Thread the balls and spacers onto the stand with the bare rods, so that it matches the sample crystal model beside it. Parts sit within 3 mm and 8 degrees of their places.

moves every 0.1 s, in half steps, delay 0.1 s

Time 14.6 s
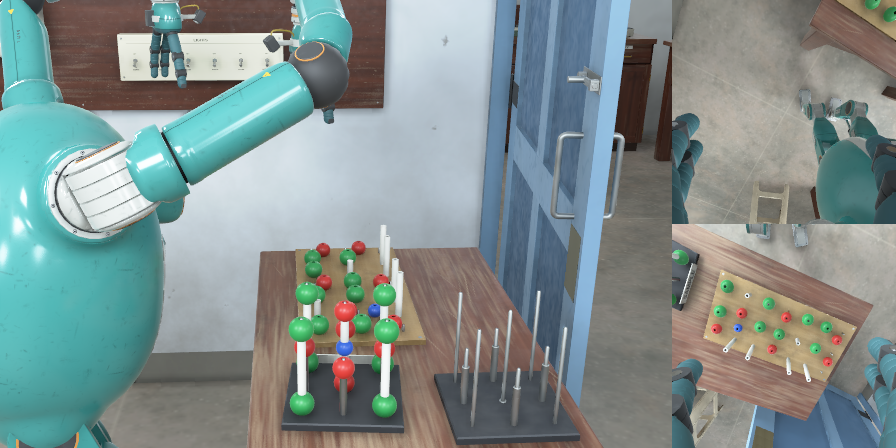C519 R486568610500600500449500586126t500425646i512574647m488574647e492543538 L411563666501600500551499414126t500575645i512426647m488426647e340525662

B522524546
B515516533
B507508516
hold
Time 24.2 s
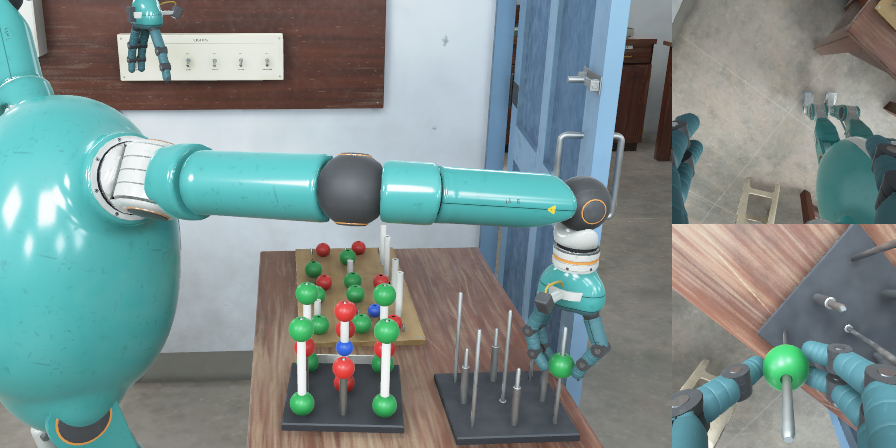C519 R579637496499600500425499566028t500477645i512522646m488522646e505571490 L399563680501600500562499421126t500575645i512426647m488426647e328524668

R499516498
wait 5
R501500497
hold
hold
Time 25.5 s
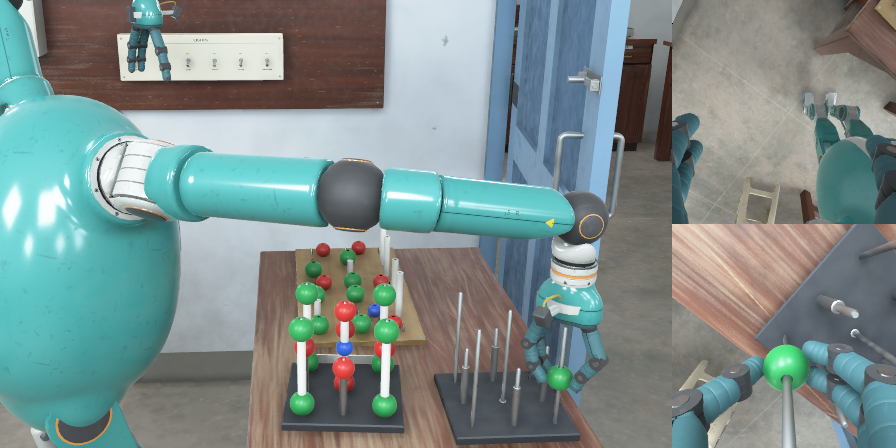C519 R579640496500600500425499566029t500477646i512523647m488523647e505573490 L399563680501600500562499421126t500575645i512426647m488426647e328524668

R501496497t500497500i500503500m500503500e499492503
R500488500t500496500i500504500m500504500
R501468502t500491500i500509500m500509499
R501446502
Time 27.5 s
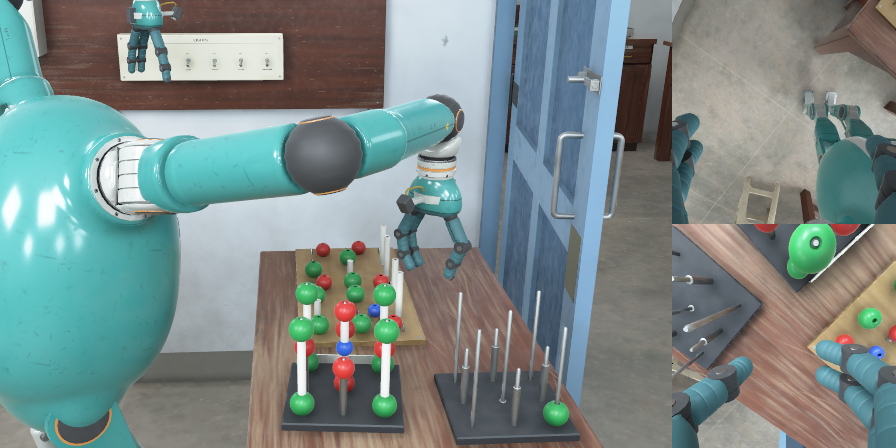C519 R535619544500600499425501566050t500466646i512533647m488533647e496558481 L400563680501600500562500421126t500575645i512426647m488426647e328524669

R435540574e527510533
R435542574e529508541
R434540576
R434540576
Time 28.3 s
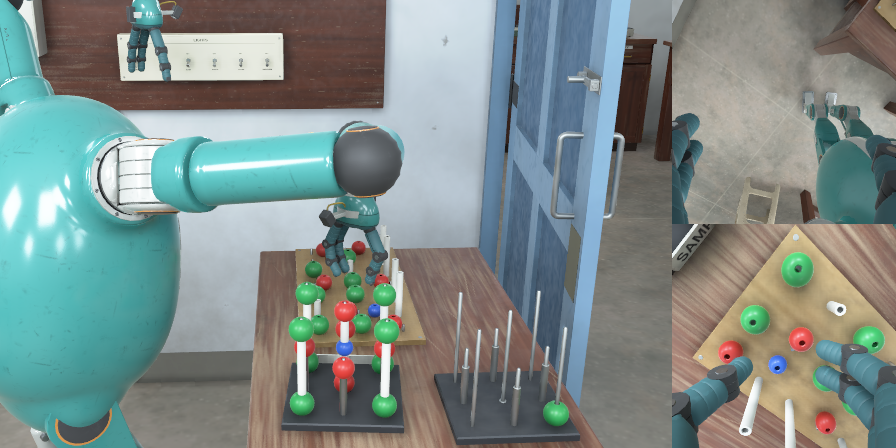C519 R506636577500600499425501566050t500466646i512533647m488533647e509566502 L399563680501600500562500421126t500575645i512426647m488426647e328524668

R438538571e521526584
R444534562e515522579
R457524547
R472518529
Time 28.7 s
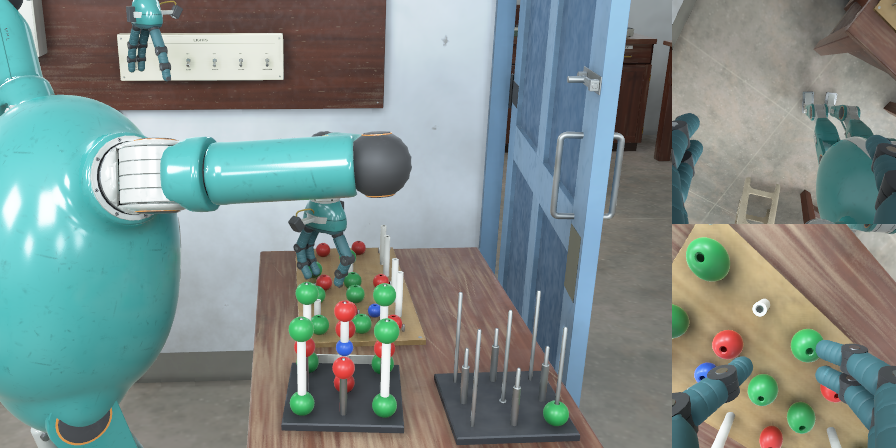C519 R492644592500600499425501566050t500466646i512533647m488533647e514572520 L400563680501600500562500421126t500575645i512426647m488426647e328524668

R488506515
hold
hold
hold
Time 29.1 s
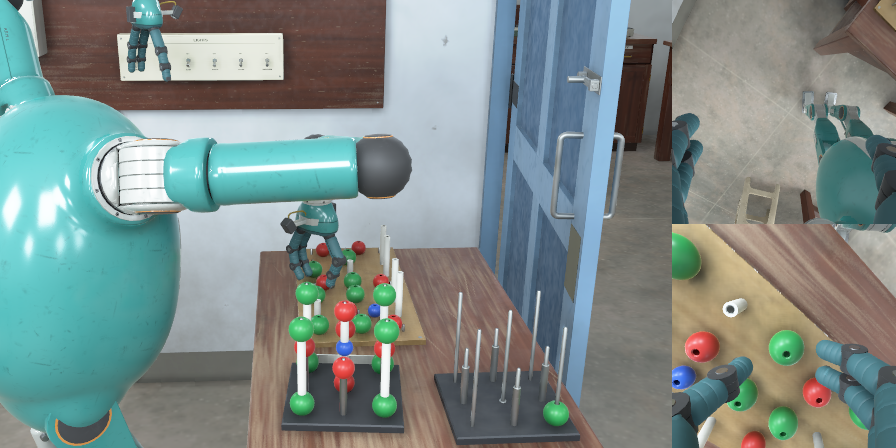C519 R490646594500600499425500566050t500466646i512533647m488533647e515574526 L399563680501600500562499421126t500575645i512426647m488426647e328525669

R498526501t500509500i500491500m500491500
R497548499t500512500i500488500m500488500
R497546499t500511500i500488500m500488500
R500532500t500504499i500497499m500496499
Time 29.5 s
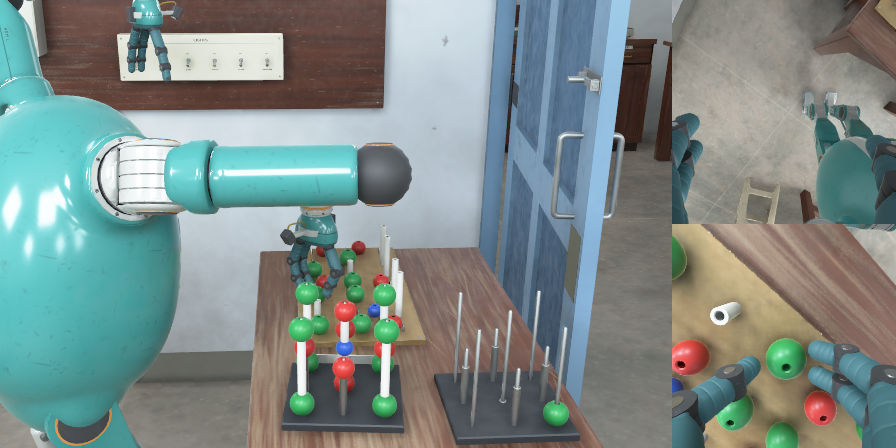C519 R490652594500600499425500566033t500475646i512525647m488525647e515577526 L400563680501600500562499421126t500575645i512426647m488426647e328525669

R500518500t500507498i500495498m500494498
Rt500510497i500494498m500493498
hold
Rt500508498
hold
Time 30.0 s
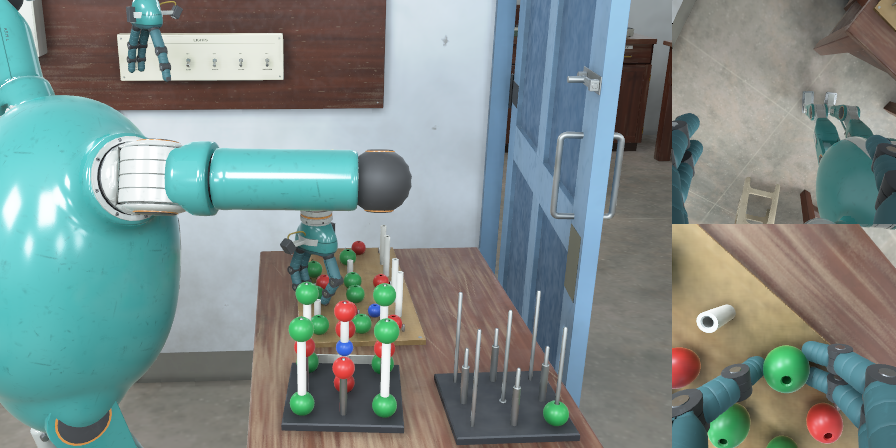C519 R490655594500600500425500566028t500478645i512522646m488523646e515579527 L399563680501600500562499421126t500575645i512426647m488426647e328525669

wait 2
R500496500
R500476500
R506452498
R525440481
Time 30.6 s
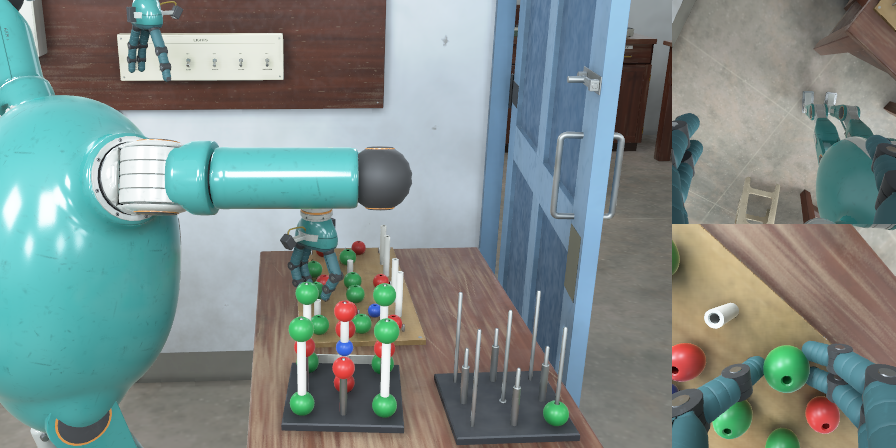C519 R490652594500600500425500566028t500478645i512522646m488523647e515578526 L400563680501600500562499421126t500575645i512426647m488426647e328525669

R548438462
R564446448500502500500
R573452442e482462424
R576458439500502500500e477462430
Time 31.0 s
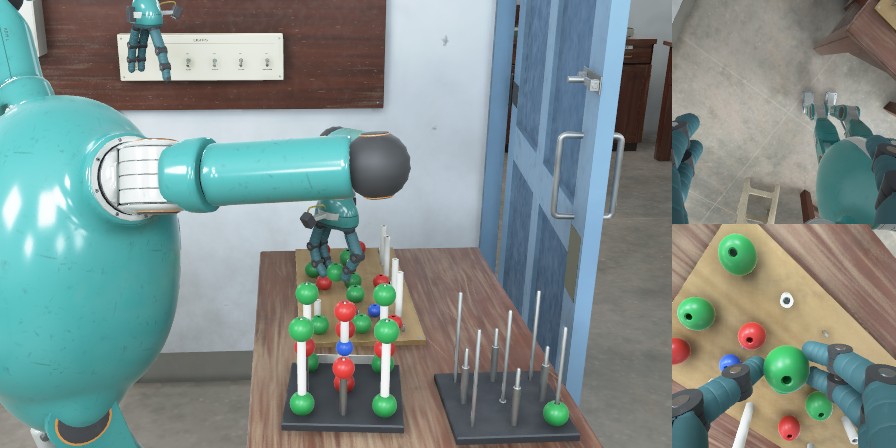C519 R501639585500600500425500566028t500478645i512522646m488523647e513570515 L400563680501600500562499421126t500575645i512426647m488426647e328525669

R576458439e476474432
R575458437498502501500e476478445
R576458439
R578458439499502498500
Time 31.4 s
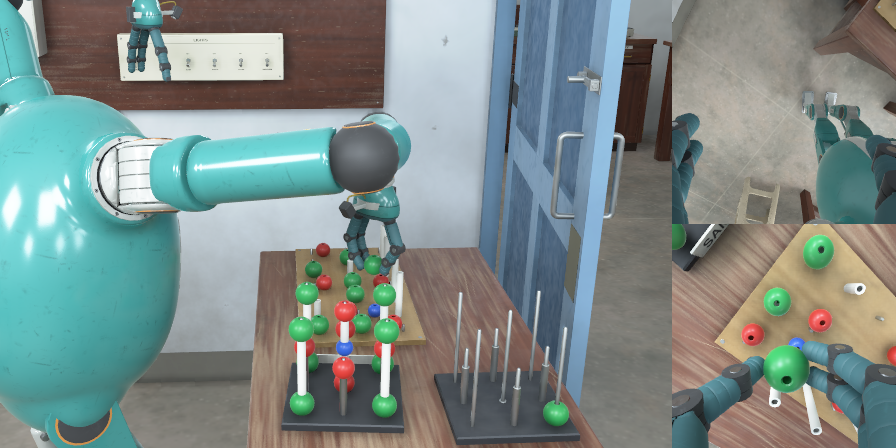C519 R518629572500600500426500567028t500478645i512522646m488523647e508564500 L399563680501600500562499421126t500575645i512426647m488426647e328524668

R575460437
R576458439500502500500
R576458439500504500500
R577464437
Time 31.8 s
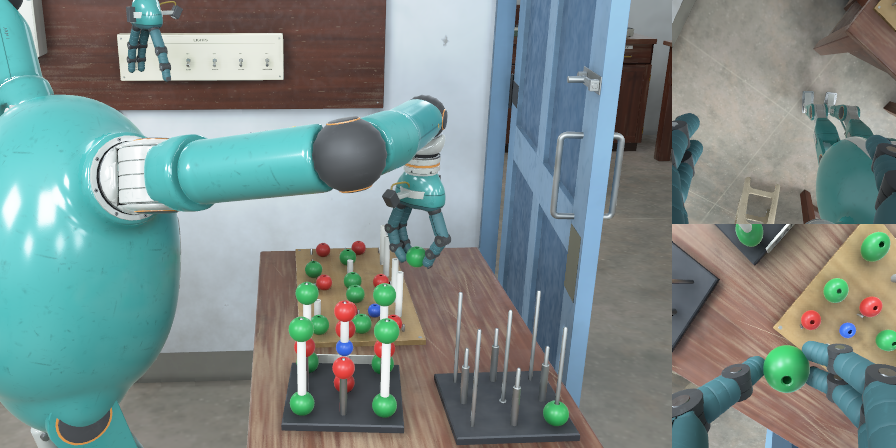C519 R535620559500600501427499568028t500478645i512522646m488523647e503561492 L399563680501600500562499421126t500575645i512426647m488426647e328524668

R577468437
R579474436497502499500
R581478435
R581486435499502498500e507496513
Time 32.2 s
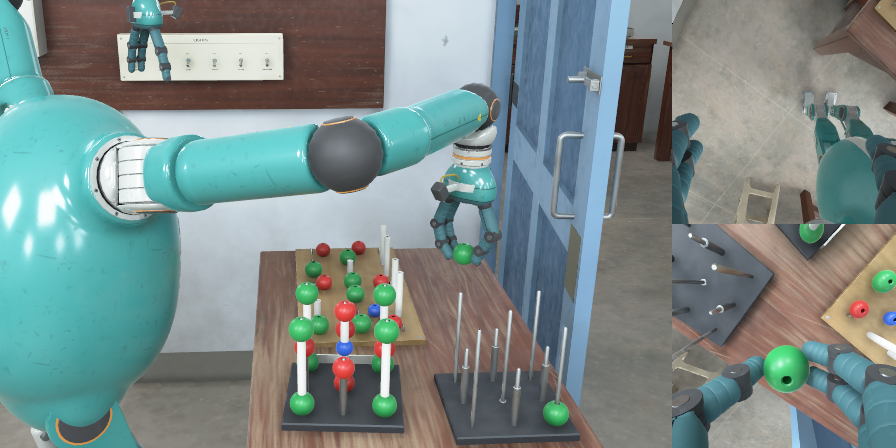C519 R552614544499600500428500570028t500478645i512522646m488523647e502560490 L399563680501600500562499421126t500575645i512426647m488426647e328524668

R581490435e508500516
R576494439499502498500
R567500444
R551500459497502499500
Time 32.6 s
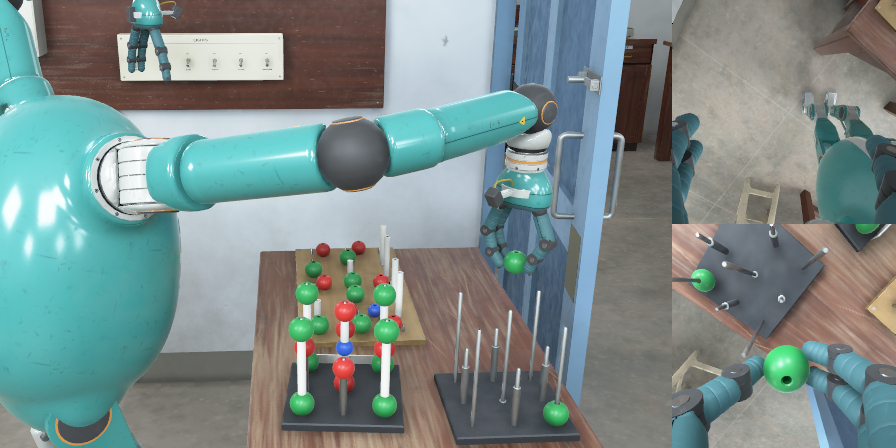C519 R570612531499600501429499571028t500478645i512522646m488523647e505561494 L399563680501600500562499421126t500575645i512426647m488426647e328524668

R533500473
R515500488499502498500
R504500499
hold
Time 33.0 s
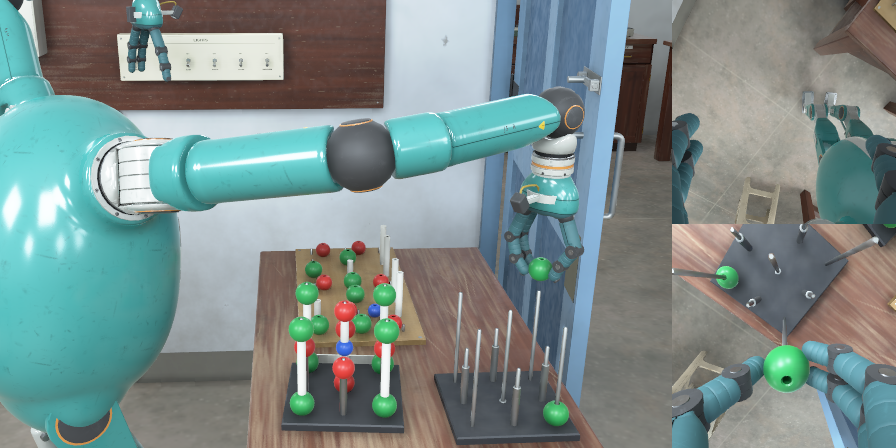C519 R576612526500600500430500571028t500478645i512522646m488523647e507563499 L400563680501600500562499421126t500575645i512426647m488426647e328524668

hold
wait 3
R503500501
hold
hold
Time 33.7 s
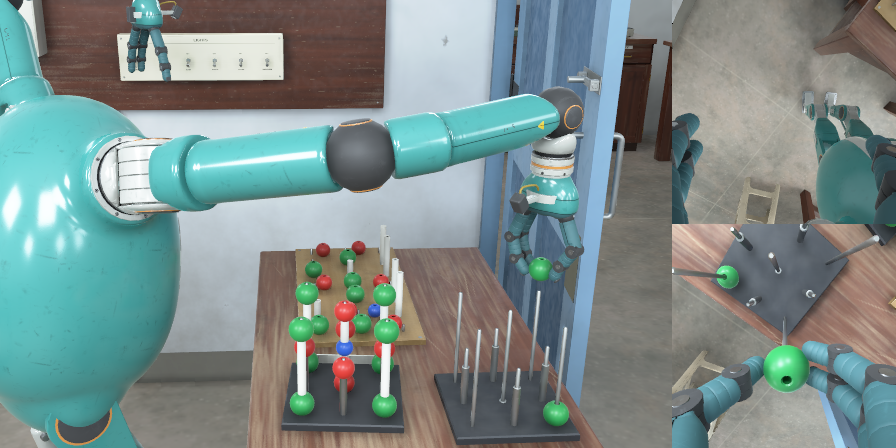C519 R576612526500600500430500571028t500478645i512522646m488523647e507563499 L399563680501600500562499421126t500575645i512426647m488426647e328524668

hold
R497512499
R497526499
R499530498
